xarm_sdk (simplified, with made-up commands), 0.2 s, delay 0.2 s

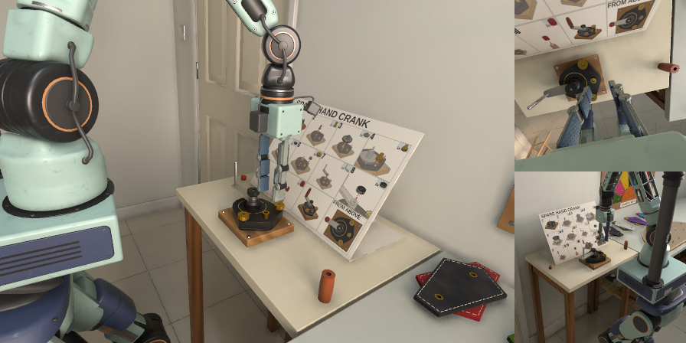R 406 -20 132, 1 0 -100, 11 -99 0, 41. Base. Camera 88 -520 416, 45 80 -39, 88 -47 5
arm.set_servo_cartesian([405.7, -20.2, 132.0, 179.9, -0.4, 6.1])
arm.set_gripper_position(255)
base.move(0.0, 0.0, 0.0)

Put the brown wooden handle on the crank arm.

arm.set_servo_cartesian([406.3, -124.7, 120.8, 179.4, -0.1, 6.1])
arm.set_gripper_position(274)
base.move(0.1, 0.1, 0.0)
